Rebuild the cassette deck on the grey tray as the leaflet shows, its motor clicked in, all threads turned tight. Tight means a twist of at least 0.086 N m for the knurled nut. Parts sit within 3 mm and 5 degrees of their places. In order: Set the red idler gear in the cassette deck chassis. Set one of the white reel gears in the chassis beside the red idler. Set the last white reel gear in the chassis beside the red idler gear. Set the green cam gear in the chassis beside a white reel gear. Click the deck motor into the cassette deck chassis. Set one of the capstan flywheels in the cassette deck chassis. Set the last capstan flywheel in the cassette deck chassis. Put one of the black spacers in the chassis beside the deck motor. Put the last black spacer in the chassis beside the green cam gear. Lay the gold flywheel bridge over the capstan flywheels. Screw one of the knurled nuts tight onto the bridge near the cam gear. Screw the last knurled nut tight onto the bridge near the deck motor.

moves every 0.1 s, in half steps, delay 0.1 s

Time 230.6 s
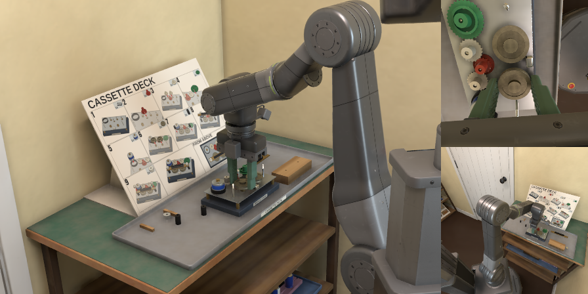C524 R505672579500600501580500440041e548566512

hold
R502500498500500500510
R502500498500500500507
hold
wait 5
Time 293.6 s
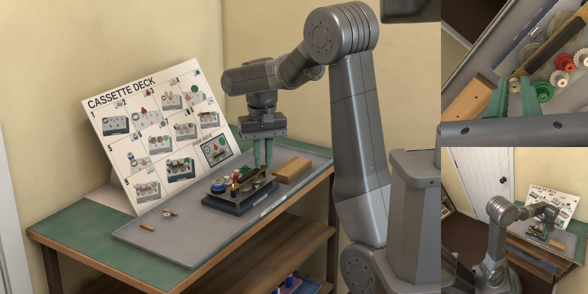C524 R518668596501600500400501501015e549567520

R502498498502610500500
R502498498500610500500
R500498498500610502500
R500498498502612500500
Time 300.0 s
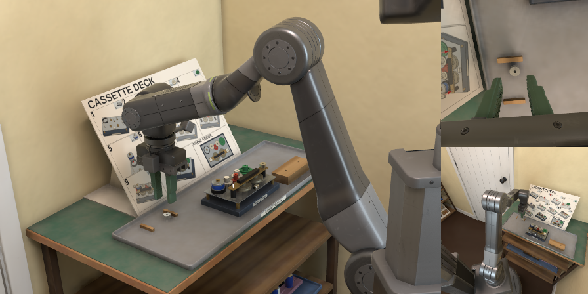C524 R460671564500600500580500440031e525573513

R502540500
R502546500502500502500
R502540498
R502524498
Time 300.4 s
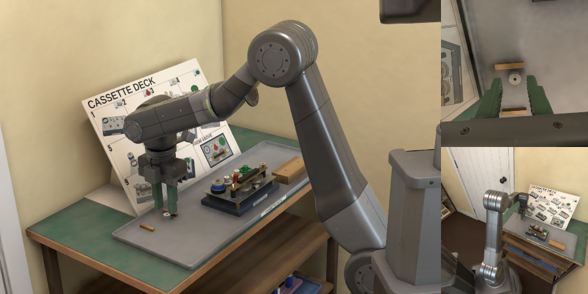C524 R460681564500600500580500440031e522574514

R502510500
hold
hold
R502498498500500500477
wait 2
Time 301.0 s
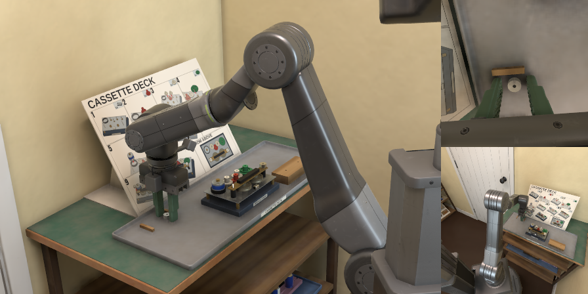C524 R460683564500600500580501440031e522575515

hold
hold
hold
R502488500
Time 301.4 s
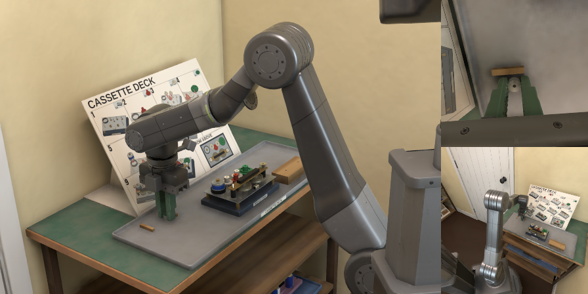C524 R460683564500600500580501440016e522575515

R502470500
R504448500
R508432500500498500500
R526428503500490500500
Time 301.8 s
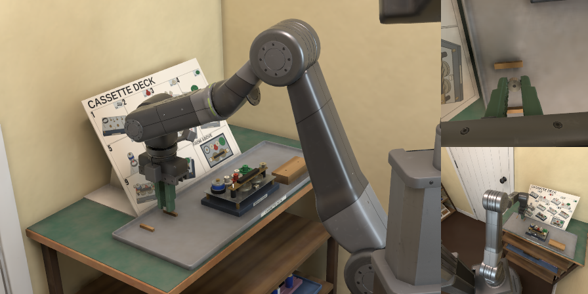C524 R461673564499600500581501441016e526572513

R552436509500478500500
R571454514500470500500
R577476514500466500500
R573490512500466498500
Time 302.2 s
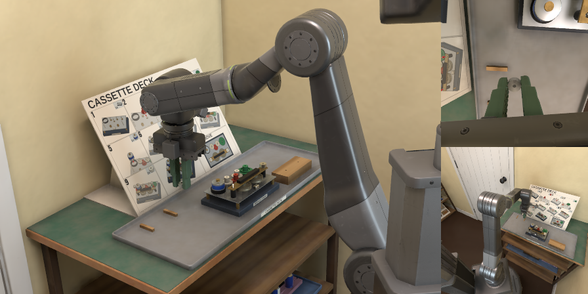C524 R474663566499600500591501458016e538568509

R569494512500466498500
R565496511500466500500
R563498511500466500500
R562502511500466498500
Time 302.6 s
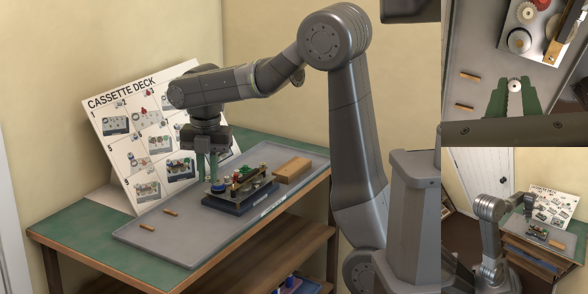C524 R488662569499600500599501483016e546565507

R558502509500468500500
R546500506500472500500
R534498506502480500500
R520500503502490500500
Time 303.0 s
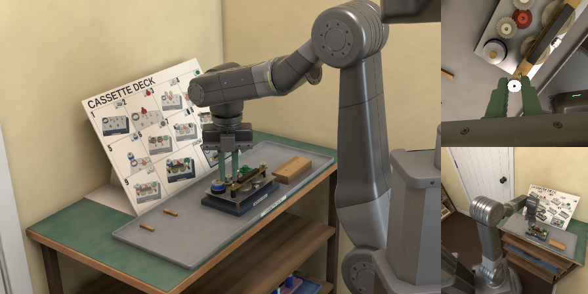C524 R498663571499600500600501504016e551564506

R508500500500496500500
hold
hold
hold
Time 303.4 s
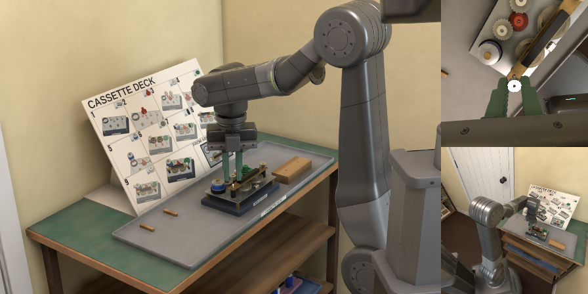C524 R499663571499600500600501505016e551564505

R502506498
R502514498
R502514500
R500510500
R500510500
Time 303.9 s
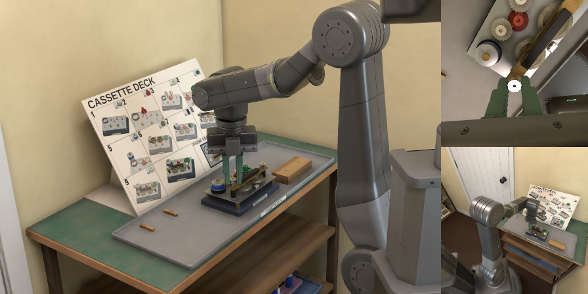C524 R499665571499600500600501505016e550564506

R502510500500508500500
R502506500500544500500
R500502500500584500500
R500502500500604500500
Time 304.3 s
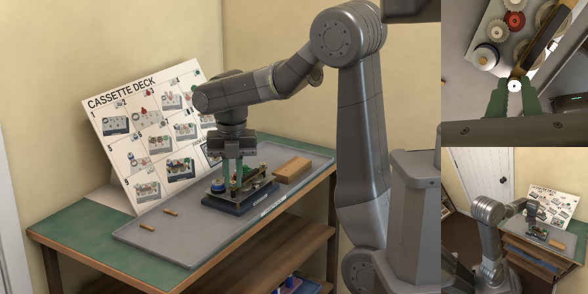C524 R499667571500600500599500483016e550564507

R500502500500608500500
R502502500500608500500
R502502500500608500500
R502502500500608502500
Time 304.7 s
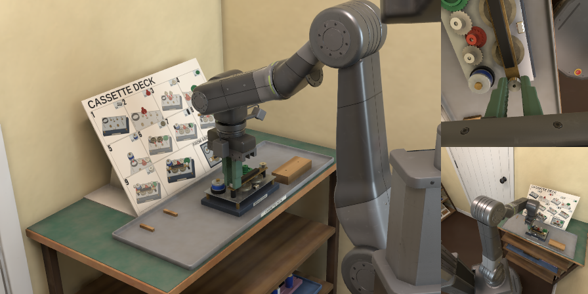C524 R499667571500600500556500417016e550564507

R502502500500608502500
R502502500500608500500
R502502500500608500500
R502502500500608500500
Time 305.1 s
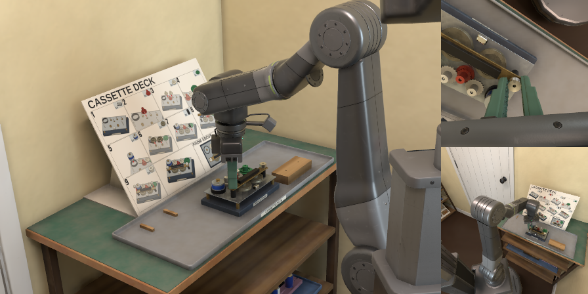C524 R499667571500600501479501402016e550564507

R502502498500608500500
R502502498500608502500
R502502498498608502500
R502502498498608502500
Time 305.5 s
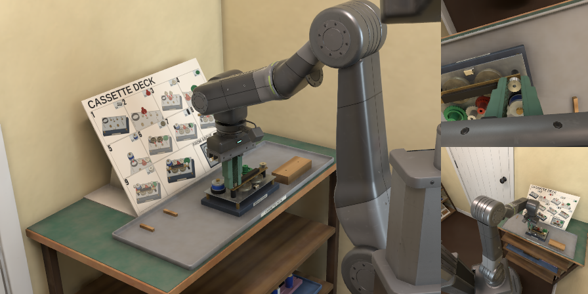C524 R499667571500600501415500448016e550564507

R502502498498608500500
R502502498500608500500
R500502498500608502500
R500502498500608502500
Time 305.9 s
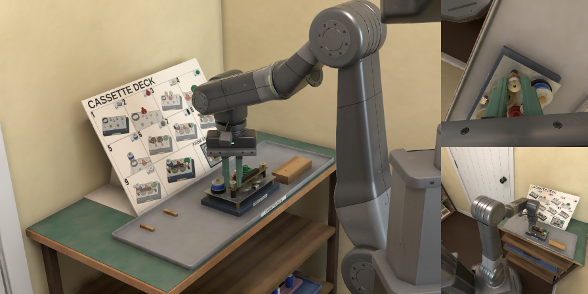C524 R499667571500600501403500525016e550564507

R500502498500608502500
R500502498500608502500
R500502498500608502500
R500502498500608502500
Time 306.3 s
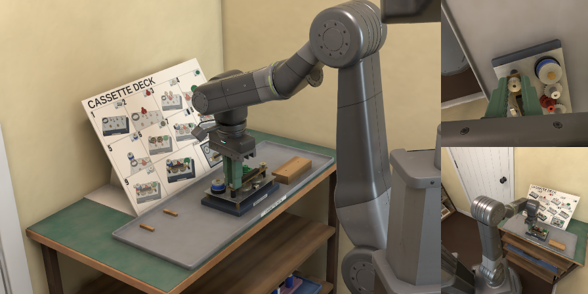C524 R499667571500600501451500587016e550564507

R500502498500608502500
R500502498500608502500
R500502498500600502500
R500502500500564502500
